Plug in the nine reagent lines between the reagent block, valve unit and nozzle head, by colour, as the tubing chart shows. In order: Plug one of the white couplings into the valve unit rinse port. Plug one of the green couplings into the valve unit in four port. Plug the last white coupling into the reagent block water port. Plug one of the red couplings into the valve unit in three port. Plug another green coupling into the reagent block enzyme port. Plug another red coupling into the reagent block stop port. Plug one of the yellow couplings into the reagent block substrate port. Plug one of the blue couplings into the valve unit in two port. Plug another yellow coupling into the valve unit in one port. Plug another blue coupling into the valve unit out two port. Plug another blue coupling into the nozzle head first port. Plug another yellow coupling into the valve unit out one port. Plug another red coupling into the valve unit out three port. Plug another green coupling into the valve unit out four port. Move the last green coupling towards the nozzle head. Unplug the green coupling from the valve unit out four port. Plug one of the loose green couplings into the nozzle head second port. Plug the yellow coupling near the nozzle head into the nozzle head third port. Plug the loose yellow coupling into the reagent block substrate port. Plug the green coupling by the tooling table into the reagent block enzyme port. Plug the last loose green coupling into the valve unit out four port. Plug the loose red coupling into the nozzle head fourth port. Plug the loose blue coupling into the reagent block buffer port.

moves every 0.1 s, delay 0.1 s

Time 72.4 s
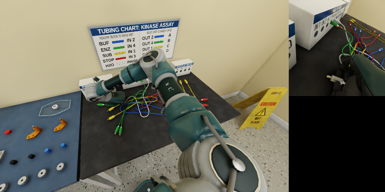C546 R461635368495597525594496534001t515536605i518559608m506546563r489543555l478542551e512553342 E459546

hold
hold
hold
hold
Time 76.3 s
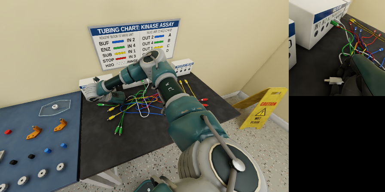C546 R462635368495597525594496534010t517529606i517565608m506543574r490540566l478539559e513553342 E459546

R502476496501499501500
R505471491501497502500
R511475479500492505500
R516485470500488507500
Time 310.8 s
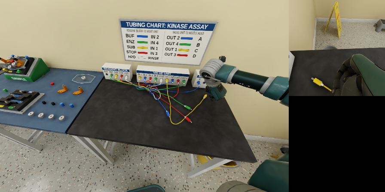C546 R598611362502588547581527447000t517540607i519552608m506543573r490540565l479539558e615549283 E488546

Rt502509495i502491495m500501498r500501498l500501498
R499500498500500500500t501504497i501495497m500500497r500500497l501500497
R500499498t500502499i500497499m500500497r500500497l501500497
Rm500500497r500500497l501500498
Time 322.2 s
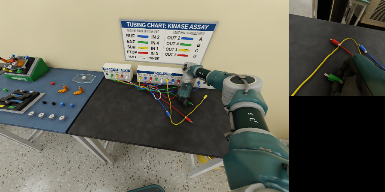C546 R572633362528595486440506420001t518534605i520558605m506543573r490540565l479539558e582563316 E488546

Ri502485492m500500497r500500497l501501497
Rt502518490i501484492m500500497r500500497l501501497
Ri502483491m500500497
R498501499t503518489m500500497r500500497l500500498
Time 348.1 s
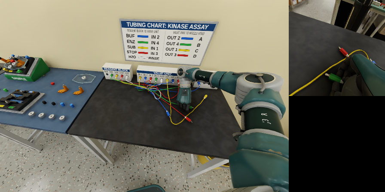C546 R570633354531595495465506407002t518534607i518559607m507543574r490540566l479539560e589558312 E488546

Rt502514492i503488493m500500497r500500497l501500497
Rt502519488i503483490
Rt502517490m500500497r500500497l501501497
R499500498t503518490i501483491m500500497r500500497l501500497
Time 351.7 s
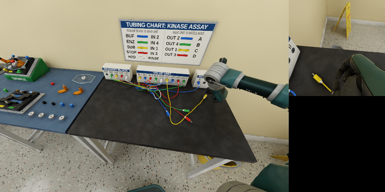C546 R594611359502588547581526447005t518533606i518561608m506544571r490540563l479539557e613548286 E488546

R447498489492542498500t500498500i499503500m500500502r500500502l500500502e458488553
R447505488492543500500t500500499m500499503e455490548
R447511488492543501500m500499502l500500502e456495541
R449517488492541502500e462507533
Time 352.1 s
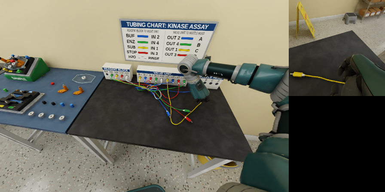C546 R573611354528592528536516408011t518529607i517566608m506544574r491540566l479539559e595544306 E488546

R452521489493539503500e469513525
R461521491495532504500e479517517
R471517494496523503500e487514509
R483511496498514502500
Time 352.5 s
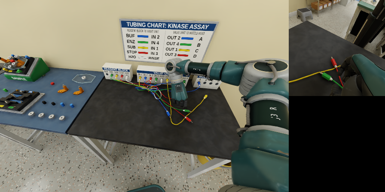C546 R555620349533594503486508401011t518529606i517566608m506543574r491540566l479539560e585550313 E488546

hold
hold
R499500498500500501500
hold
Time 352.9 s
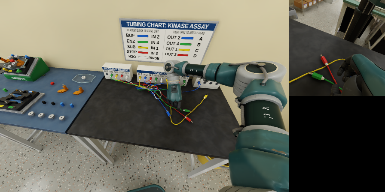C546 R552621349532595499478506403011t518529606i517566608m506543574r491540566l479539560e584550314 E488546

R508504496500499501500
R520510493501496501500
R524517492501496501500
R519521493500497501500
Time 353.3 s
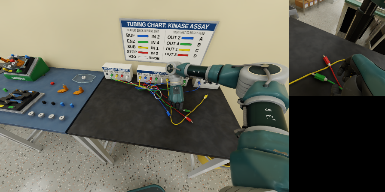C546 R558624347531595500481507402011t518529606i517566608m506543574r491540566l479539560e589552311 E488546

R510520495500498500500
R504516497
R502510498
R504505498i500499500
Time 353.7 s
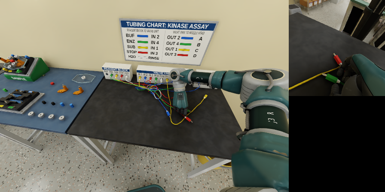C546 R562632346531595501483506402011t518529606i517566608m506543574r491540566l479539560e590554311 E488546

Ri500499500
R503502499
hold
hold
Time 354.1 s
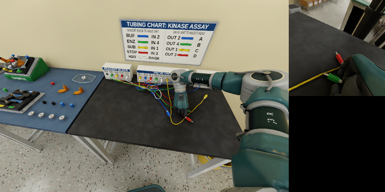C546 R563633346530595501483506402010t518529606i518564607m506543574r491540566l479539560e591555311 E488546

Ri500500502
Rt500501500
Rt500505500i500496501
R500502499
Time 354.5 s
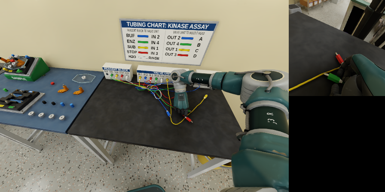C546 R563632346530595501483506402009t518529606i518564607m506543574r491540566l479539560e591555311 E488546

Rt500504500i500496501
Ri500496501
Rt500502498i500497499m500500499l500500499
Rt501511494i502489495m500500497r500500498l500500497
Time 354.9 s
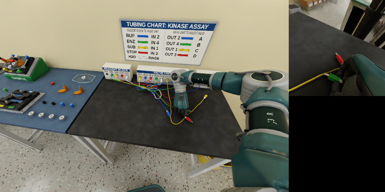C546 R563633346530595501483506402003t518533607i518559607m506543574r491540566l479539560e591555311 E488546

Rt502519489i503483490r500500497
Rt503520489i504483491m500500497l501500497
Rm500500497r500500497l501501498
Rt503519489i503483490m500500497r500500497l501501498
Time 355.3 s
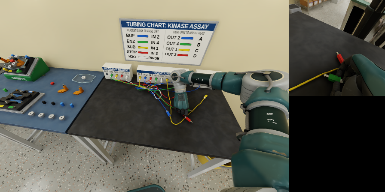C546 R563633346531595501483506402000t517535605i519557606m506543571r491540563l479540556e591555310 E488546

R499501499t503520488m500500497l500500498
Rm500500497r499500497l500500498
hold
Rm500500497r500501497l500501498
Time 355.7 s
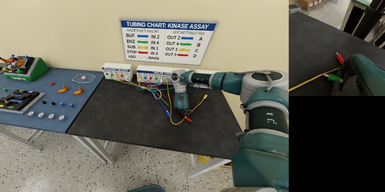C546 R563633346530595501483506402000t517536605i519557606m506543567r490540559l479540554e591555310 E488546

hold
hold
R499494499m500501498r499501499l500501498
R500486499501499500500
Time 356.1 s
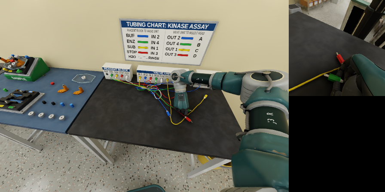C546 R563633346530595501483506402000t517536606i519557606m506543564r490541557l479541552e591554310 E488546

R504474498504495499500t503518489i503484490m500501499r500501499
R510467496509489498500t502513493i502487494m500501499r500501499
R519465494515479497500t502509495i501491496r500501499
R528467492520470498500t502508496i500492497r500501499
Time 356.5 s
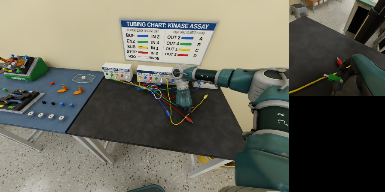C546 R566622346531594513495515401000t517536606i521557607m506545562r490542556l478542551e599548303 E488546

R534471492520465500500t502509495r500501499e543491450
R538476491517463501500t502511494i502492496
R540482491512461500500t501515492i502490494
R543487490507460499500t502517490i503487492
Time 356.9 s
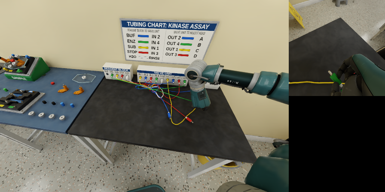C546 R580610345513585551543541420003t518533608i519557608m506545562r490543555l478542550e617549280 E488546

R543493490503460497500t502518489i503486491m500500501
R539499493501460494500t502514492i503488493
R533506499500464491500t499496503i499502504m500498512r500497511l501497509
R519506501499479493500t499501503i500499503
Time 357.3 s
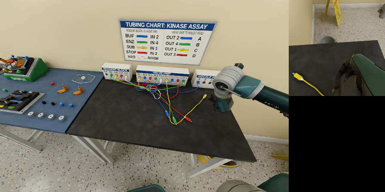C546 R596608342485583554581541459000t518541604i519552605m506545563r490543556l478542551e624559257 E488546

R506503500499493496500t499502502
Rt501506497i501495497m500501502r500501501
Rt502514491i502488491m500500497r500500497l500500498
Rt501508495i501492495r500500497l501500497
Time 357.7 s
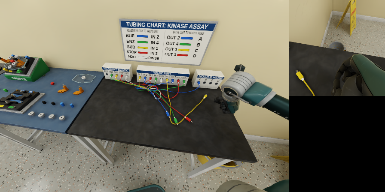C546 R599610342483584551588536469000t517541606i519552607m506543573r490540565l479539559e625560255 E488546

R500499499500500500500t500503499i500497499m500500497r500500497
R497499499500502500500t500500499i499499500m500500498
R491498499499510499500t500496500i498504501m500500501r499500500
R484497499498519498500t500491501i499510500m500500502r500500502l500500502
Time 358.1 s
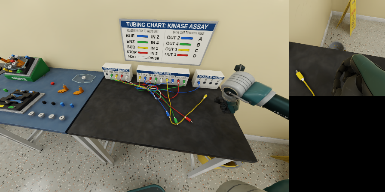C546 R598610343485585551587536466000t517540606i519552608m507543570r490540562l480539556e624559258 E488546

R476496500497529498500t500488501i498513500r500501503
R471496501497536498500i499510500m500500502r500500502
R468497501496539498500t500496499m500500502r500500502l500500502
R467498501495541499500m500500502e471481554
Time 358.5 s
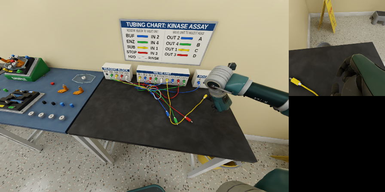C546 R589608343510587549565531431010t517529607i518565608m507543572r490540565l479539558e617550279 E488546

R467500500494541500500e470484547
R468500501494541500500
R468503501495542501500i500499500
R468505501495542502500
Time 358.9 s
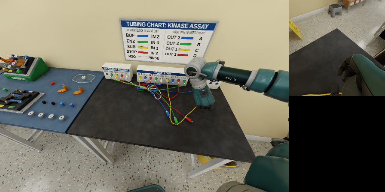C546 R577608342535590527514524404010t517529606i518566608m507543574r490540566l479539560e604546297 E488546

R469506501496541504500
R469507501497541504500
R469509501497542504500
R469511501497542505500e496507505
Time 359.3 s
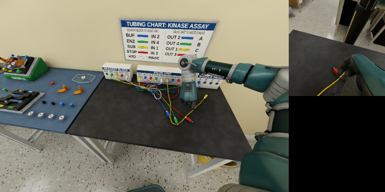C546 R564611342539592498455517412010t517529606i518565608m507543574r490540566l479539560e598548303 E488546

R470512501499541506500
R471513500500540506500
R474514500500538505500
R477513500500534505500
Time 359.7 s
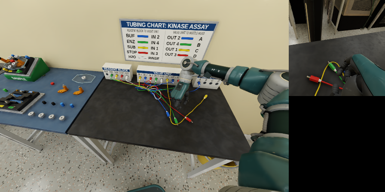C546 R551617342525594476413511452010t517529606i518565608m507543574r490540566l479539560e601552302 E488546

R482510500501526504500
R488507500502517503500
R493503500502509502500
hold
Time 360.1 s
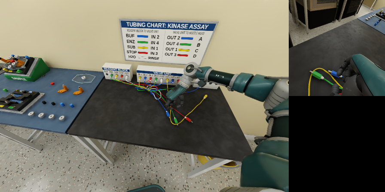C546 R543621342512595470402507483010t517529606i518565608m507543574r490540566l479539560e604554298 E488546

hold
R503504485500500506500
R507508471499500512500
R509514468498501513500
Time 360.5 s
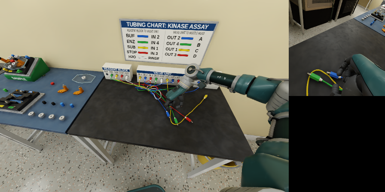C546 R544623338506595470401501485010t517529606i518565608m507543574r490540566l479539560e609556293 E488546

R506518475499501511500
R502518486499500506500
R500515494
R502508499
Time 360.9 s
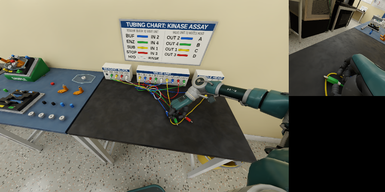C546 R546630330493595468402488485010t517529606i518565608m507543574r490540566l479539560e611559289 E488546

R505502500
R506499500
R505500500
R503501500501500495500
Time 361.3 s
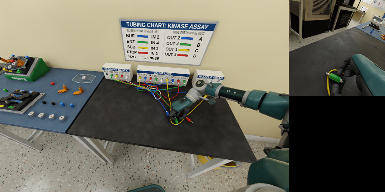C546 R548631330493594468402488485010t517529606i518565608m507543574r490540566l479539560e612560288 E488546

R500502499502500490500
R498504499502500488500e497492506
R497505498502500488500e496493506
R498503499502500492500
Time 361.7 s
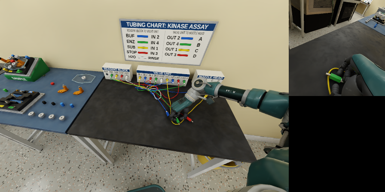C546 R549632331506595470401502485010t517529606i518565608m507543574r490540566l479539560e611557290 E488546

hold
hold
Rt501502501i500498501
Rt500505501i500496501
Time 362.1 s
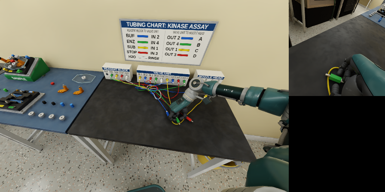C546 R548633331510595471401506485009t517529606i518564607m507543574r490540566l479539560e611557290 E488546

hold
Ri500495500
Rt500502500i500495500
Ri500499500
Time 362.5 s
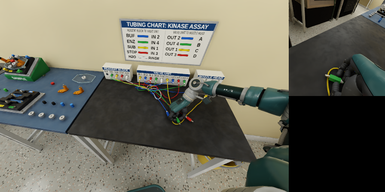C546 R548632331510595471401506485003t517534607i518561608m507543574r490540566l479539560e611557290 E488546

Rt501506496i501492496m500500499r500500499l500500499
Rt502514491i503485491m500500497r500500497l500500497
Rt503519487i505480487l501500497
R501503498i504481488m500500497r500500497
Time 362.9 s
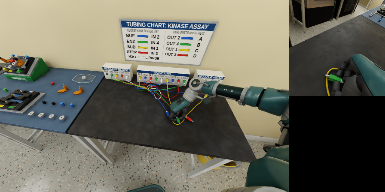C546 R548633331510595471401506485000t518536606i520559606m507543571r490540563l479539557e611557290 E488546

Rm500500497r500500497l501501497
Rm500500497
Rt502518488i504481489m500500497r500500497l500500498
Rt502519488m500500497r500500497l500500498
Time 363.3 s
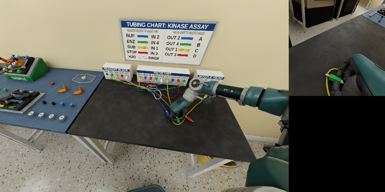C546 R549633331510595471401506485000t518536605i518559606m507543568r490540560l479540554e611557290 E488546

hold
Rm500500497r500501498l500501498
hold
hold
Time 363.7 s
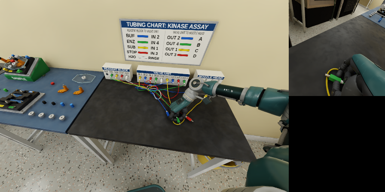C546 R549633331510595471401506485000t518536606i519558607m507543564r491541558l479540552e611557290 E488546

R500496499m500501499r499501499l500501499
R501487500499499499500
R505476502499493499500i504480487m500501499r499501499
R511468506500485498500t502516490i504483490m500501499r500501499l500501499
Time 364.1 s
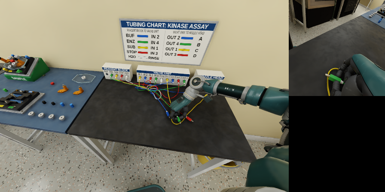C546 R550627331512595471402507481000t518536606i519558608m507544563r490542557l478541551e611555290 E488546

R519466513500473497500t501512493i502487493
R526468518499463496500t501514492i503485492r500501499
R530472521500458495500t502516490i502483489
R531476521501457494500t503519488i499483488e479487522
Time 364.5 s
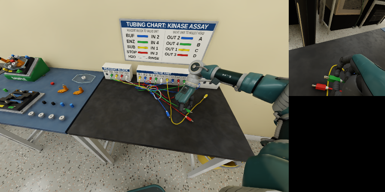C546 R561614339528594481422511438001t517535606i520558608m507545562r490543556l478542550e604551298 E488546

R532480520501456494500t504520486i503480486e482487517
R532483520501456495500t503520487i504481486e486483511
R533487519502457495500e492484505
R534490519503457496500e499488499
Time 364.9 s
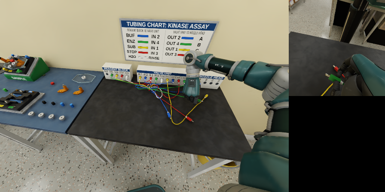C546 R575607348538592506475517405001t518536606i519558608m507545562r490543556l478542550e599545302 E488546

R535495519504457496500e506494493
R537499518504457497500e512498488
R538502518504457498500e518501481
R540506517504458499500
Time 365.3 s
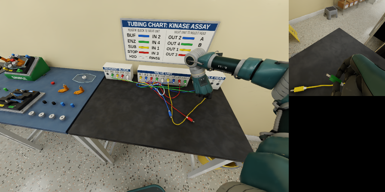C546 R588606359528590533536522410002t516533607i519556607m507545562r490543556l478542550e604543297 E488546

R541509517505458499500
R540512518505458500500t503523485i503483489
R531515520505459501500t502516490i502486492
R525517520504463501500t499497503i499502504m500498512r500497510l501497509
